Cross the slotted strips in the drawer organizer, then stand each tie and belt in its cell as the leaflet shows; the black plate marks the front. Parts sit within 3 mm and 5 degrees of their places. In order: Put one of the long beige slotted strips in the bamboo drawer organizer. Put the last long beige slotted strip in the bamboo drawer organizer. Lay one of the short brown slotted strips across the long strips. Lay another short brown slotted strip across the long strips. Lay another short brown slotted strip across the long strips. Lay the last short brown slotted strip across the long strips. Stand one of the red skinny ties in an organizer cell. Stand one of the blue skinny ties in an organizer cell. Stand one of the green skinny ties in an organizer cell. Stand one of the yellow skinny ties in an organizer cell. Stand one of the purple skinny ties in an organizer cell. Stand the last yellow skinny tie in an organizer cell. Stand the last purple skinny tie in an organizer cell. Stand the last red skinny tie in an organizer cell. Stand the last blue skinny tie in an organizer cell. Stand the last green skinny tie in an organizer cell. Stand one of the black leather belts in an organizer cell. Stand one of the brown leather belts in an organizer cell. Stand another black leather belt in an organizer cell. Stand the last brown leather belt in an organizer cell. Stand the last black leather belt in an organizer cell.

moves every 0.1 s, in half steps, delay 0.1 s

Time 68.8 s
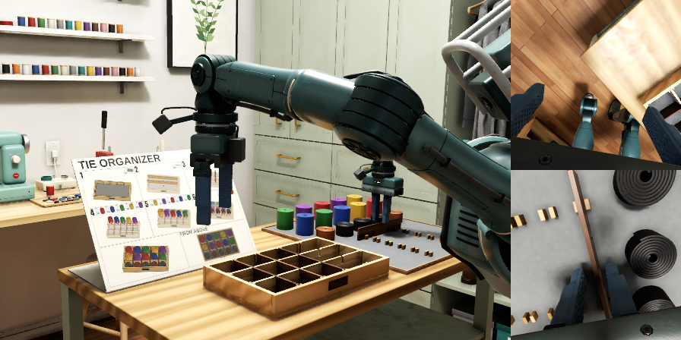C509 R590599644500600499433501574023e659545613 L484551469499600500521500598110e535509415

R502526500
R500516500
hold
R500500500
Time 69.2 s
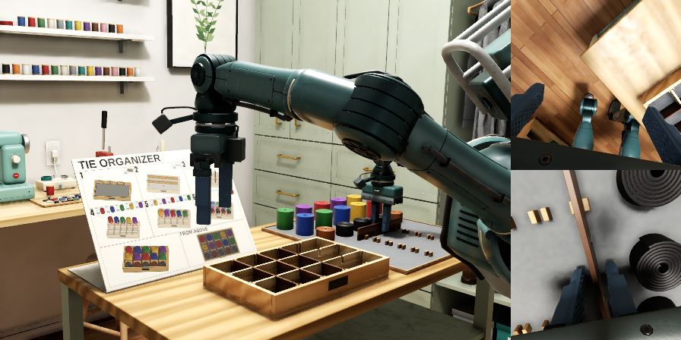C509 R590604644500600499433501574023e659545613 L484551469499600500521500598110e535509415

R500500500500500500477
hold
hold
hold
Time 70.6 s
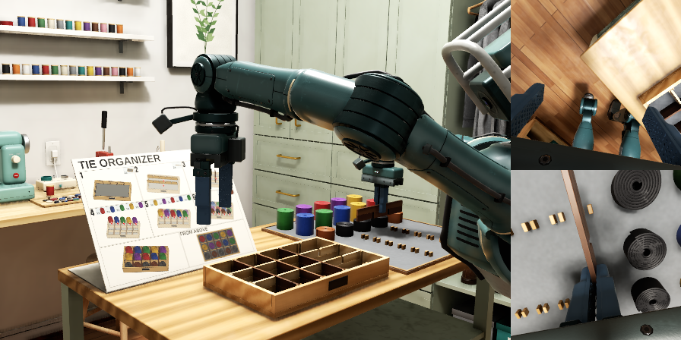C509 R588589641499600500437500577004e658544614 L484551469499600500521500598110e535509415

R461494436500536502500e487508507
R461498436498538502500
R462498437498536502500
R462498439500536502500
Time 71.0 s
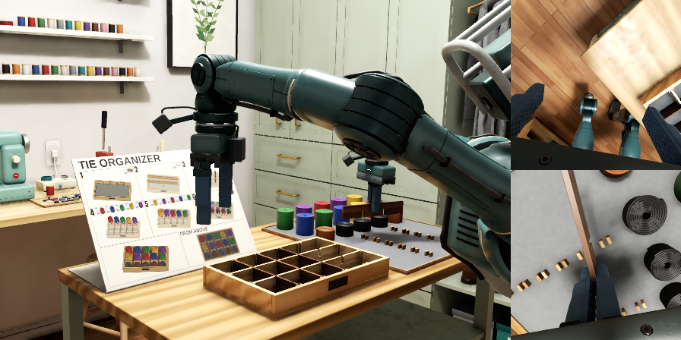C509 R580587628498600500459500591004e655545615 L484551469499600500521500598110e535509415

R464498441500536500500
R464500441498538500500
R464498441498538502500
R464498441500536502500
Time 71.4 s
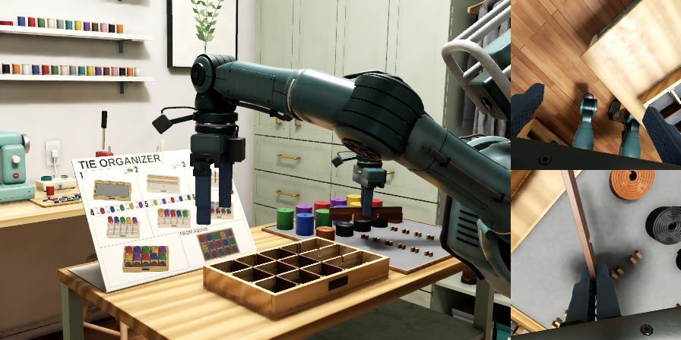C509 R572587614498600500486500599004e649546618 L484551469499600500521500598110e535509415

R464498443500536502500
R464498443500536502500
R464498443500538502500
R464498443500538502500
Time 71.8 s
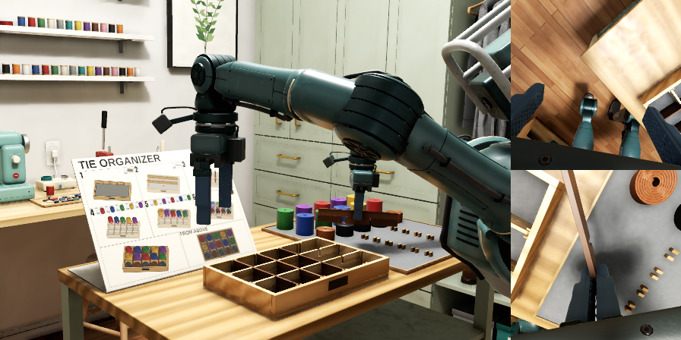C509 R565587602497600501512499599004e640547620 L484551469499600500521500598110e535509415

R464498441500536502500
R464498441500536502500
R464498441498536502500e432502503
R464498439498536502500e430500499
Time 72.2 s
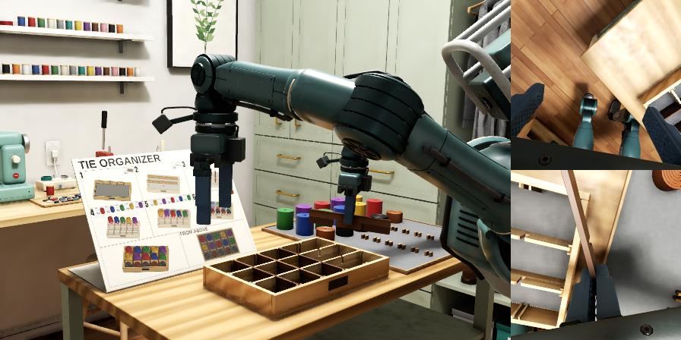C509 R557586589496600503539499592004e626548622 L484551469499600500521500598110e535509415

R464498439500538502500e425500497
R464498439500538502500e423502490
R462498437500536502500e420502486
R464500441500532502500e426500483
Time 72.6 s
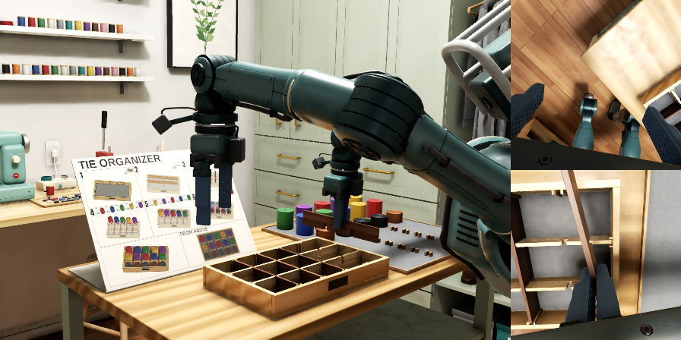C509 R550586575496600504563500578004e610549621 L484551469499600500521500598110e535509415

R474512458500524500500
R486524477498514500500
R495524490
R498516496
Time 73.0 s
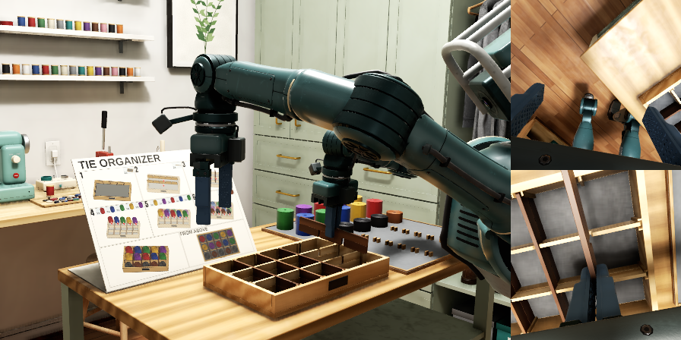C509 R545589568496600504574500567004e599550618 L484551469499600500521500598110e535509415

R500508500
hold
hold
hold
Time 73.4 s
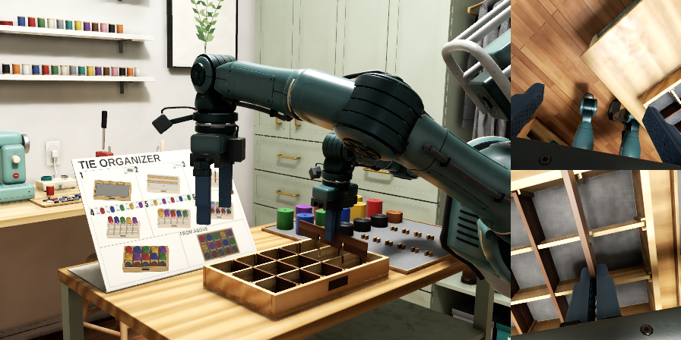C509 R545590567496600504574500568004e599550618 L484551469499600500521500598110e535509415

hold
R498502500502502500500
R498506502
R498508502
R500510502
R500512500
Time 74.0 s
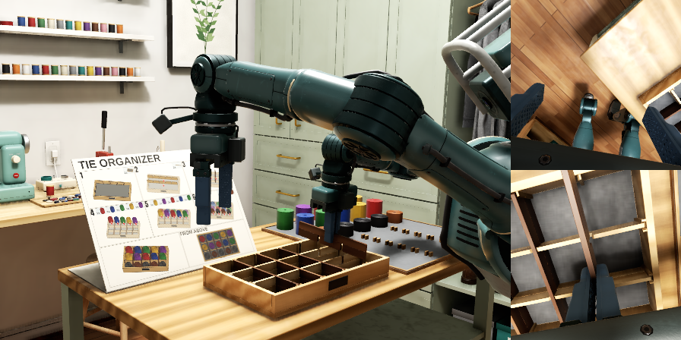C509 R544592568496600505574500567004e599551618 L484551469499600500521500598110e535509415

R500512500
R500510500
R502508498
R502508498498500500500
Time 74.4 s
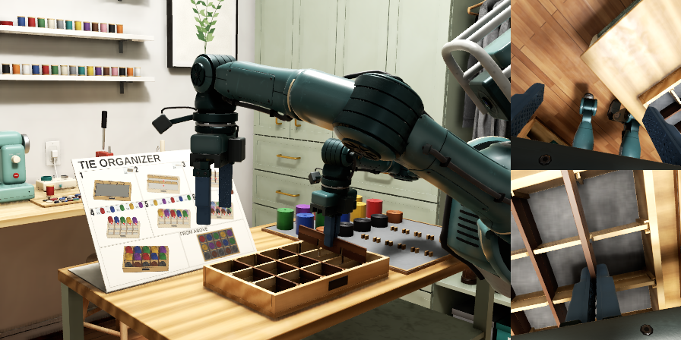C509 R544594568496600505574500567004e599552618 L484551469499600500521500598110e535509415

R502508498498500498500
R500508500496500496500
R500508500496500496500
R498510502496500496500
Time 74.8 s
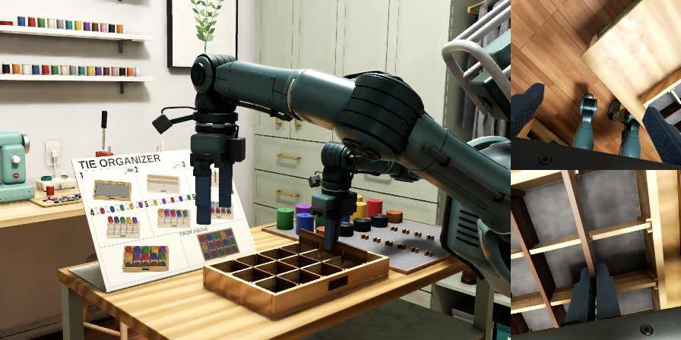C509 R545596567498600503574500567004e600552618 L484551469499600500521500598110e535509415

R498510500496500496500
R500510500
R500510500
R500510500
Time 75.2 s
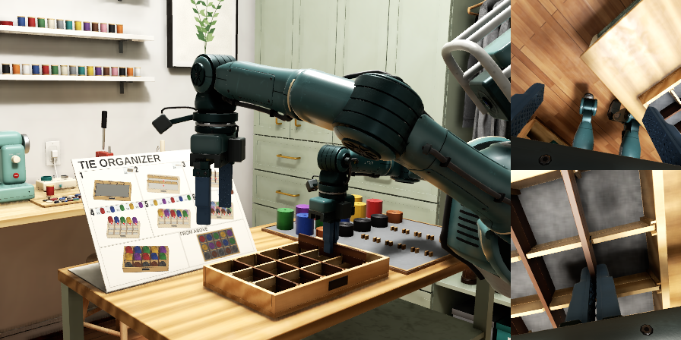C509 R545598567500600500574500567004e600553618 L484551469499600500521500598110e535509415

R500510500
R500512500
R500512502
R500512502
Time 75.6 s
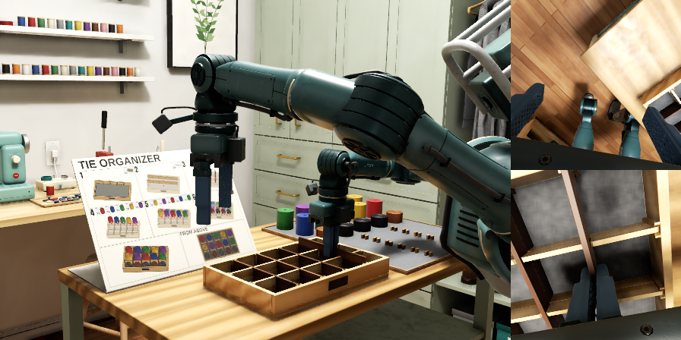C509 R545600567500600500574500567004e600554618 L484551469499600500521500598110e535509415

R500512500
R500512500
R500510500
R500508500
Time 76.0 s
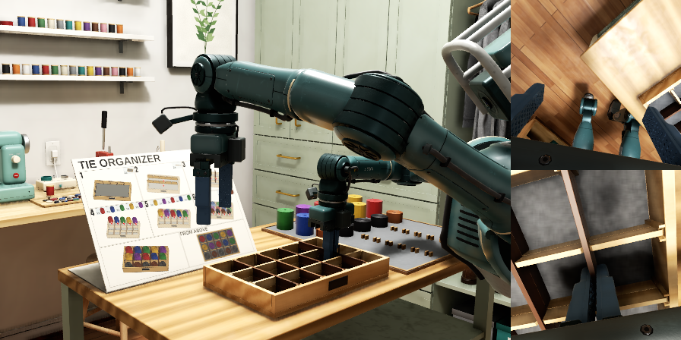C509 R545603568500600500574500567004e600555618 L484551469499600500521500598110e535509415

hold
hold
R500500500
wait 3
R500500500500500500516
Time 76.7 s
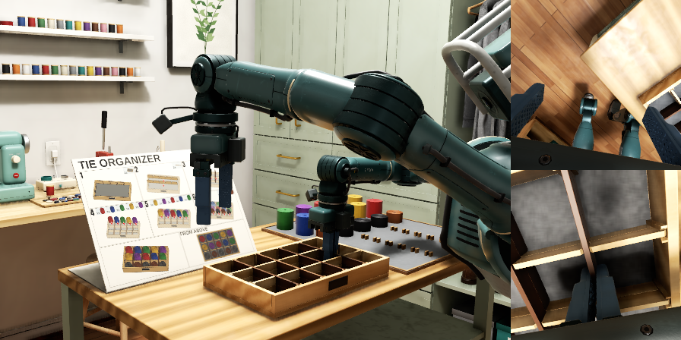C509 R545604568500600500574500567004e601555618 L484551469499600500521500598110e535509415

hold
hold
hold
R500498500
R500480500
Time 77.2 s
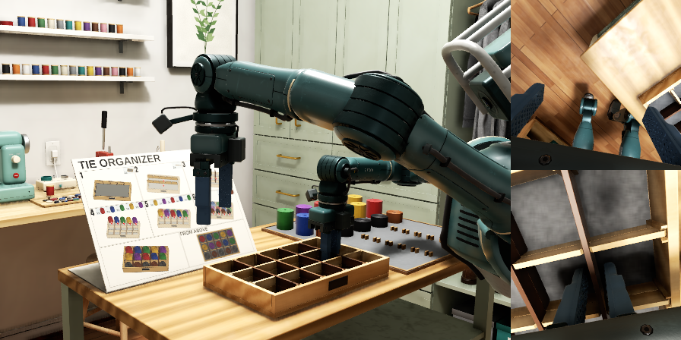C509 R545604568500600500574500567020e601555618 L484551469499600500521500598110e535509415

R500458502
R501434512
R503420530502498502500
R506442564505496506500
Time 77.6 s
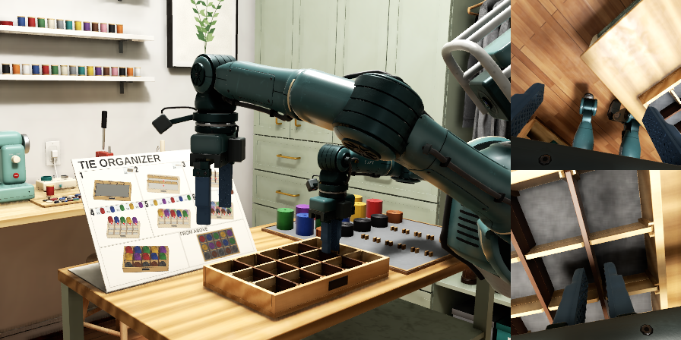C509 R545595569500600500574500567020e600553618 L484551469499600500521500598110e535509415

R510476596507496507500
R511494613509496507500
R510498616509496507540
R509496614509496509540
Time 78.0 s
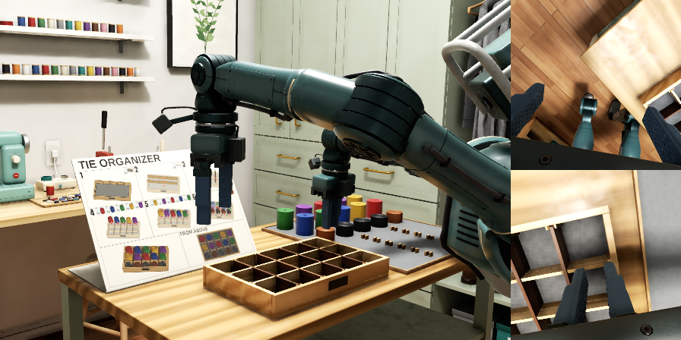C509 R546587587495600504572501569020e613550621 L484551469499600500521500598110e535509415

R511496611509496509540
R511496613509494509535
R509496614509494509500
R511496611509496509500
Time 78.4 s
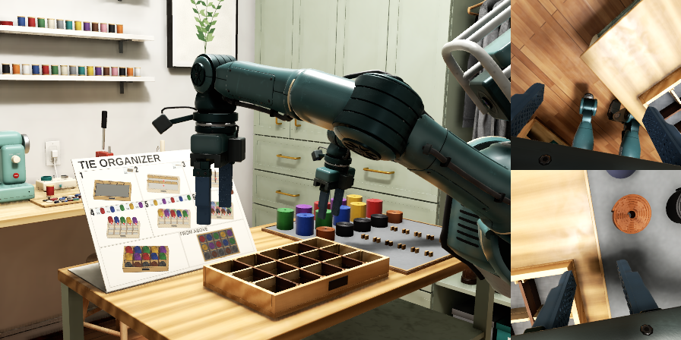C509 R548586612488599510570501572051e627549622 L484551469499600500521500598110e535509415

R511496611509496509500
R509496612509494509500
R509496614509494509500
R511496611509496509500
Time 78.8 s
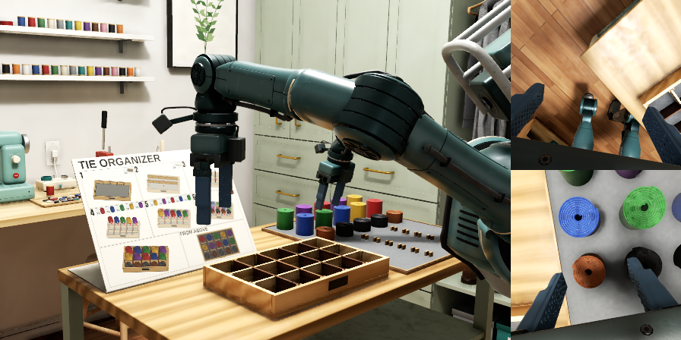C509 R550585636481597515567502574068e634548621 L484551469499600500521500598110e535509415

R511496611509496509500
R509496612509496509500
R507496612509496509500
R507496610509494509500
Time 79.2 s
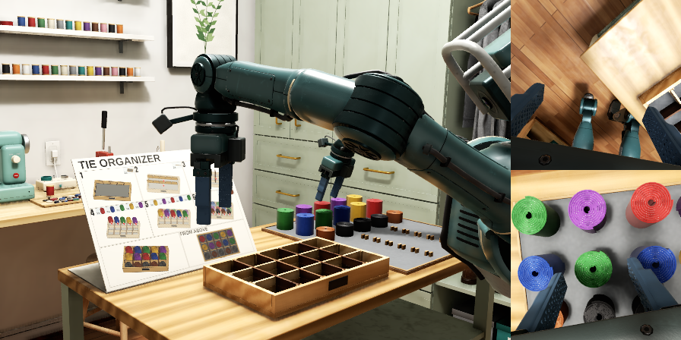C509 R552585661474594520564502576068e635547621 L484551469499600500521500598110e535509415

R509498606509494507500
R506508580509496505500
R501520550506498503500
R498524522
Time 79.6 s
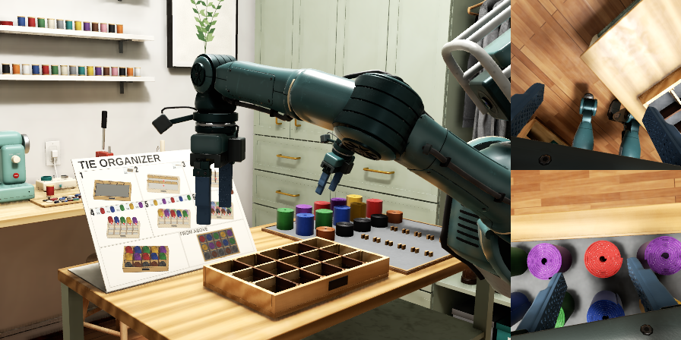C509 R554585683468592524561501579068e628549622 L484551469499600500521500598110e535509415

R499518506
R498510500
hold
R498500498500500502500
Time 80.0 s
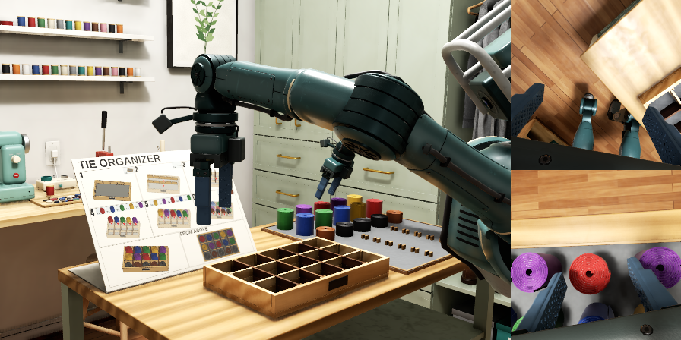C509 R554589686467591525561500579068e627549622 L484551469499600500521500598110e535509415

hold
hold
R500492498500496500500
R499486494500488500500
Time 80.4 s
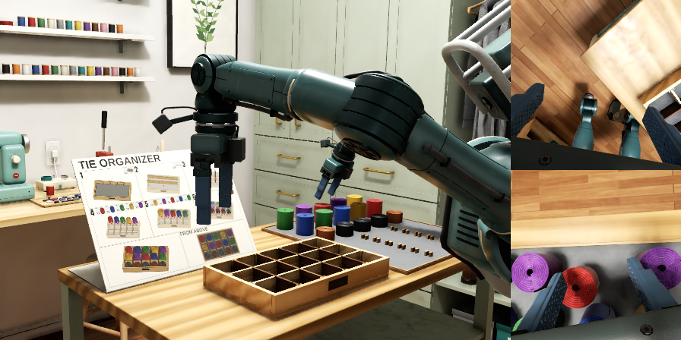C509 R553589686466591525561501579068e627549622 L484551469499600500521500598110e535509415

R497486488500480500500
R494490482500472500500
R494490480500468500500
R496490480500466500500
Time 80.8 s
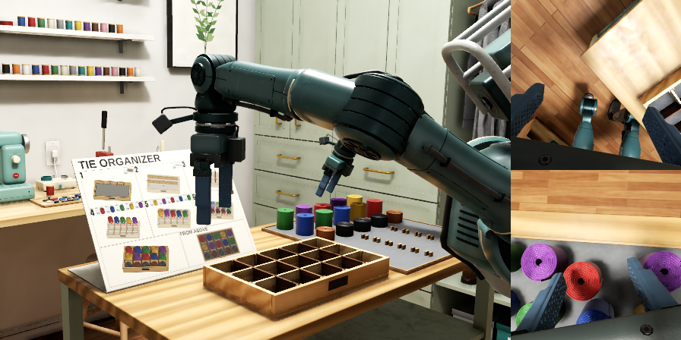C509 R553586683463591520549500587068e628549622 L484551469499600500521500598110e535509415

R496492480498466500500
R494496480498470500500
R497508486500480500500
R499522494500490500500
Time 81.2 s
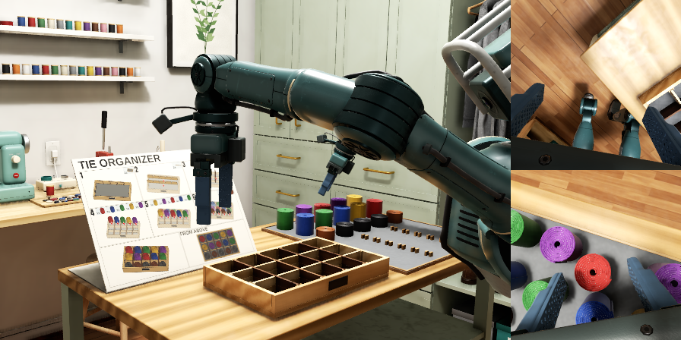C509 R552584679459591510527501596068e627549622 L484551469499600500521500598110e535509415

R500524498500496500500
R500516500
R500506500
R500502500
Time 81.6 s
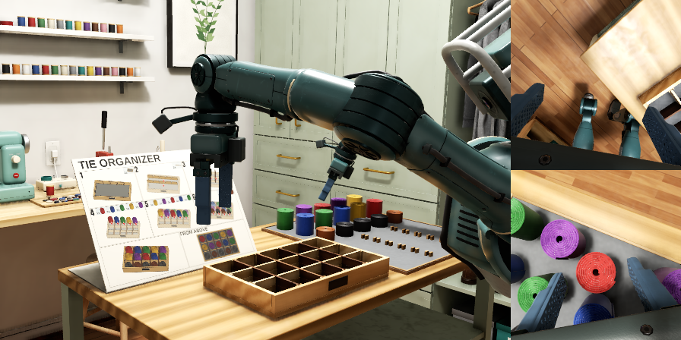C509 R552588678459591509522501598068e628549622 L484551469499600500521500598110e535509415

hold
hold
R498512498
R496524498
R496528498
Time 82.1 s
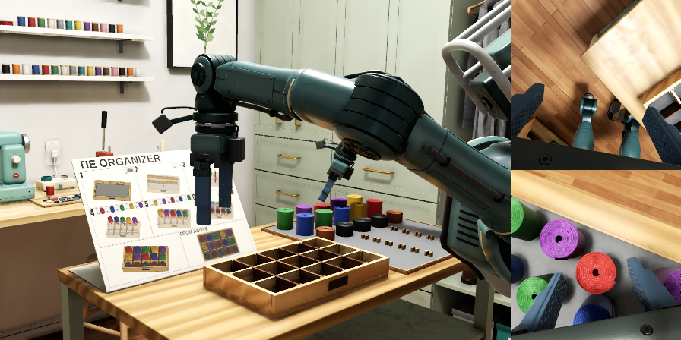C509 R552590678459591509522501598068e628550622 L484551469499600500521500598110e535509415

R496528498
R498524500
R500522500502500500500
R500512500
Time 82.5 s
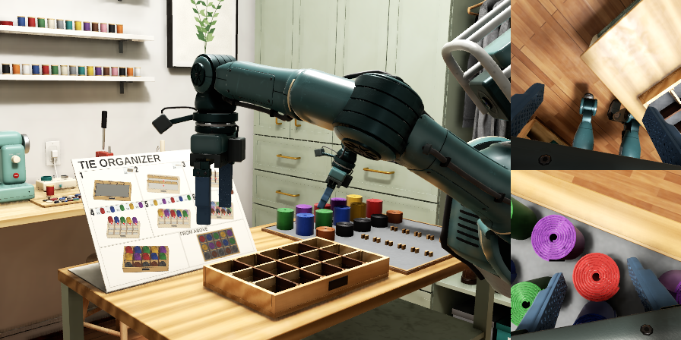C509 R551596678459591509522501597068e629550622 L484551469499600500521500598110e535509415

hold
hold
R500500500500500500478
hold
hold
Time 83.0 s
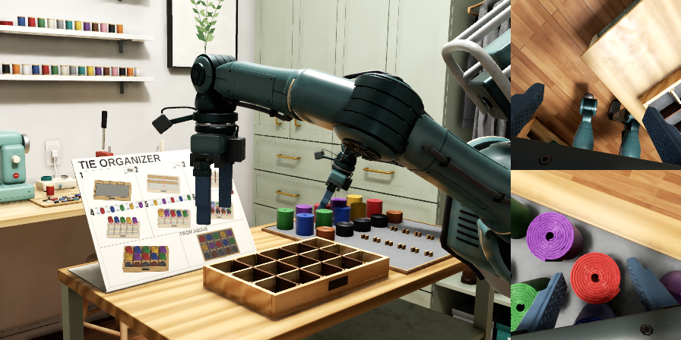C509 R551597678459591509522500597067e629550622 L484551469499600500521500598110e535509415

hold
hold
hold
R500500500500500500495
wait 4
R500478500
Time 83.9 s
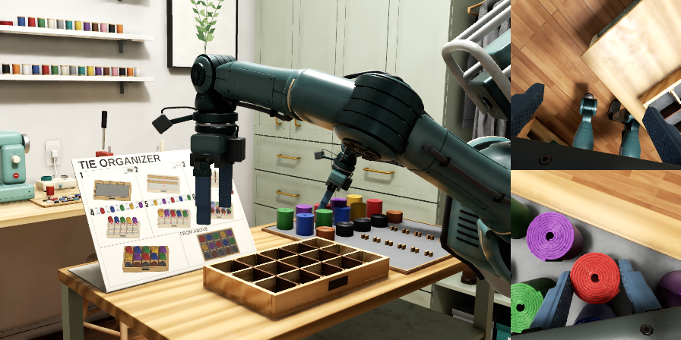C509 R551597678459591509522500597050e629550622 L484551469499600500521500598110e535509415

R500452498
R493426487
R485416467
R470436439500498500500
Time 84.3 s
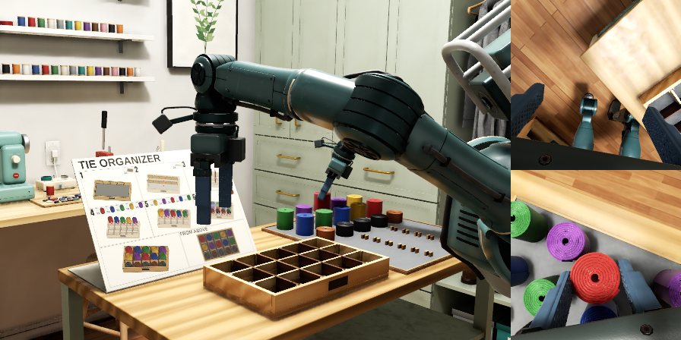C509 R550585676459591509522500597050e629549622 L484551469499600500521500598110e535509415

R459468416500496500500
R452490402498496500500
R452498400498496500500
R452500398
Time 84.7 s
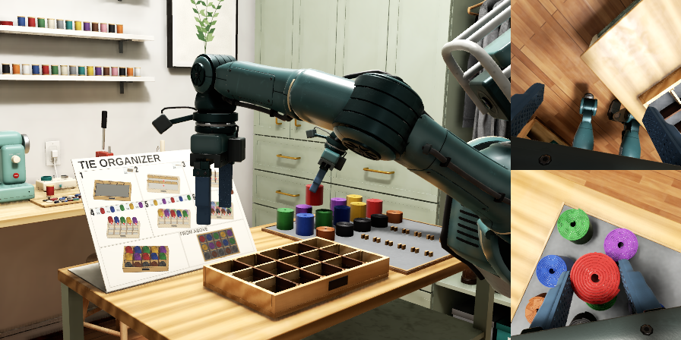C509 R541579657459591508520500598050e630548622 L484551469499600500521500598110e535509415

R452502398500496500500
R450502398498494500500
R450500400
R452500400500496500500e462504502
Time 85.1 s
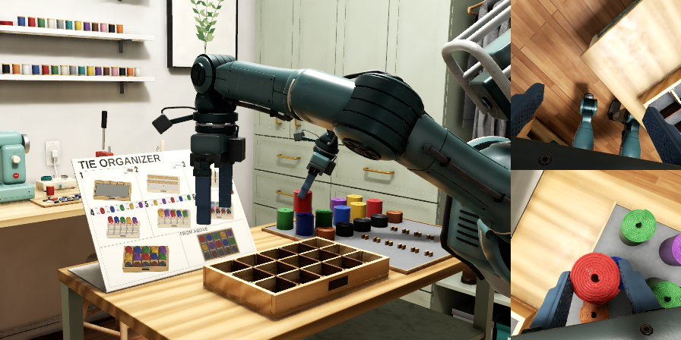C509 R531579635458591507517500599050e627549622 L484551469499600500521500598110e535509415

R452500398500496500500e456502500
R452500398500496500500
R450500398500496500500
R450500400500496500500
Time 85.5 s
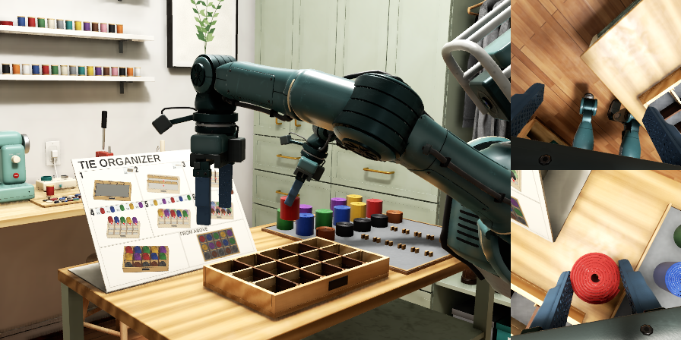C509 R521579613458591506514500599050e617551622 L484551469499600500521500598110e535509415

R452500400498496500500
R452500398498496502500
R452500400500496502500
R452500400500496500500
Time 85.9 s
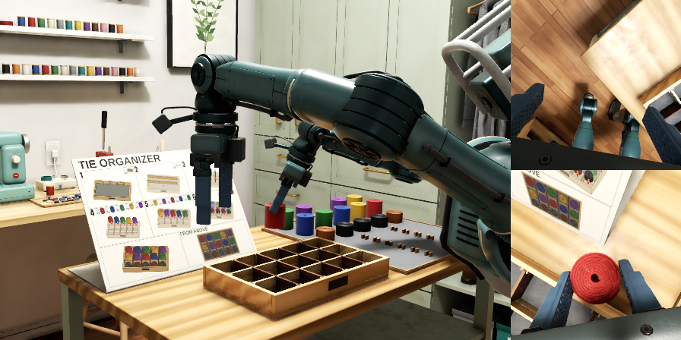C509 R510579591458590504512501599050e601553618 L484551469499600500521500598110e535509415

R452500400500496500500e416496462
R452500398500496500500e419494458
R452500400500496500500
R452500398500496500500
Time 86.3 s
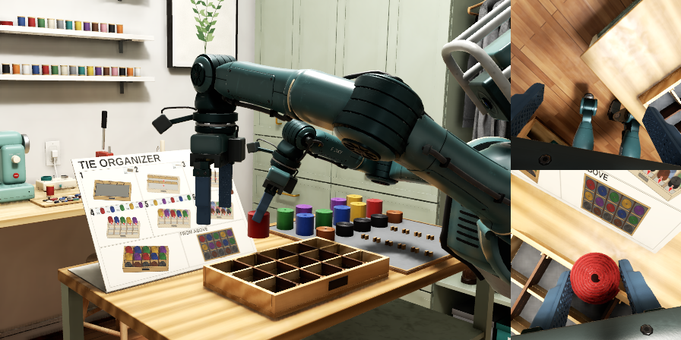C509 R500579569458591503509500600050e583553610 L484551469499600500521500598110e535509415

R450500398500496502500
R452500402498496502500
R457504410498496500500
R470518437
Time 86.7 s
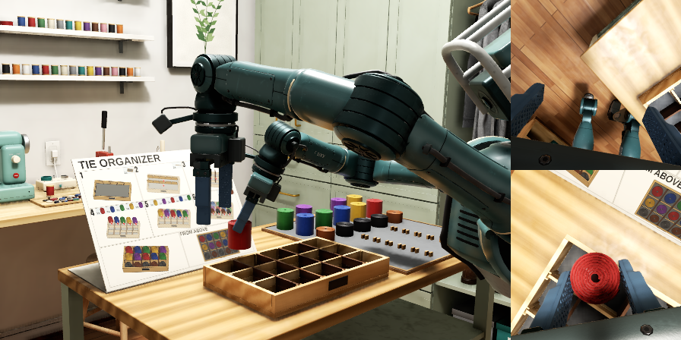C509 R490579547458591502506501600050e567552597 L484551469499600500521500598110e535509415

R483530466500498502500
R495528486
R500518496
R500508500
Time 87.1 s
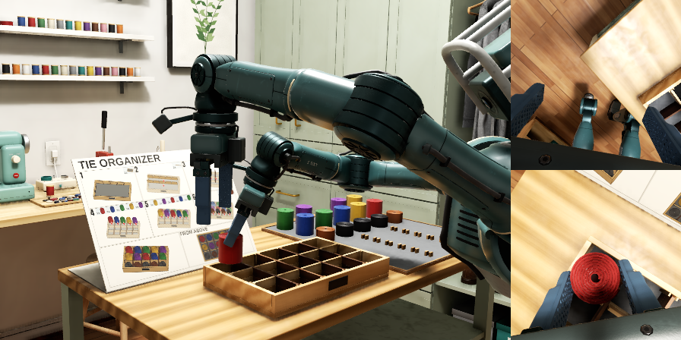C509 R487585540457590501505501600050e562554591 L484551469499600500521500598110e535509415

hold
hold
hold
R500516498
R500532496502500498500
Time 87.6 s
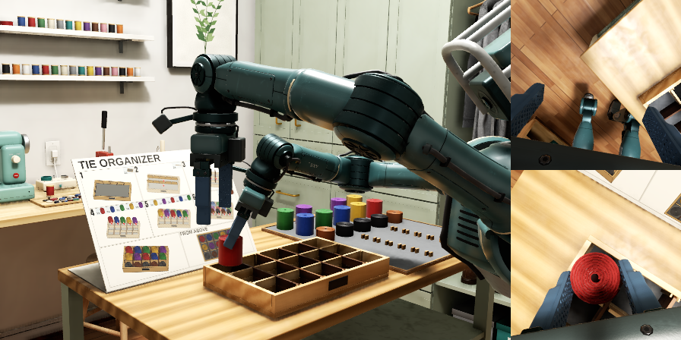C509 R487585540457590501505501600050e562555591 L484551469499600500521500598110e535509415

R500542498
R500542500
R502534500
R500522500
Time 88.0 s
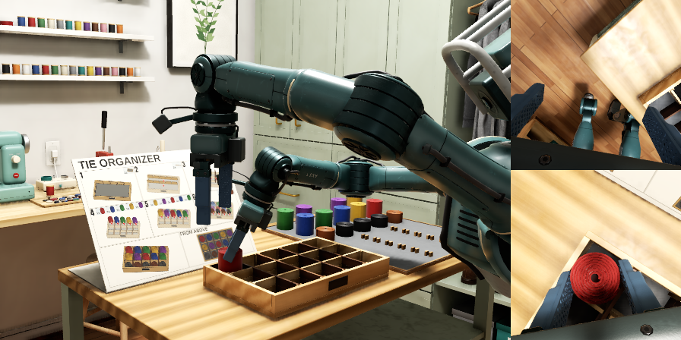C509 R487593539458591502505500600050e562558590 L484551469499600500521500598110e535509415

R500510500
hold
hold
hold
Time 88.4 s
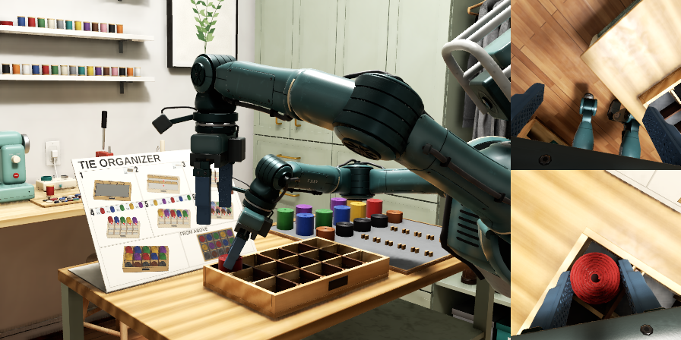C509 R487596539458591502505500600050e563560591 L484551469499600500521500598110e535509415

R500502500500500500510
hold
hold
hold
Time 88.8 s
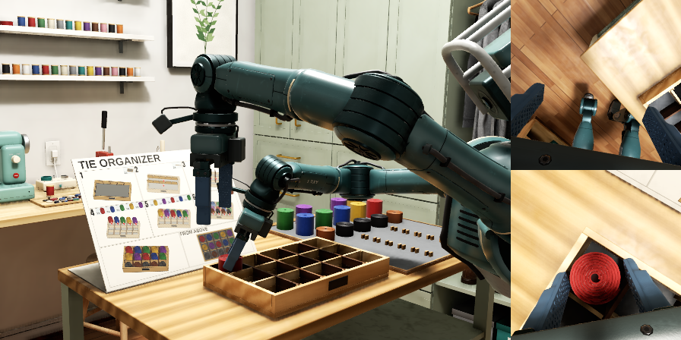C509 R487596539458591502505500600060e563560591 L484551469499600500521500598110e535509415

R500496500
R500478500
R502458504
R519452530500502500500
R536458559500506500500
